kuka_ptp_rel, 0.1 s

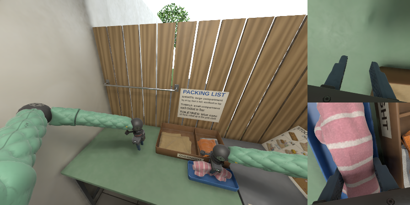R joints 82 53 -114 115 -120 61 -18, 669 -258 86, 18 0 -98, 98 0 18, 49. L joints 86 56 -109 116 -101 67 -34, 658 257 163, 0 -7 -100, 99 -10 0, 40. Torso joints 833. Base. Camera 153 23 821, 86 22 -46, 25 -97 0

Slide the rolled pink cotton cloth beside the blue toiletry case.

R: PTP_REL {A1 -0.73, A2 0.13, A3 0.12, A4 0.52, A5 -3.55, A6 -0.29, A7 2.08}
R: GRIP(46.5)
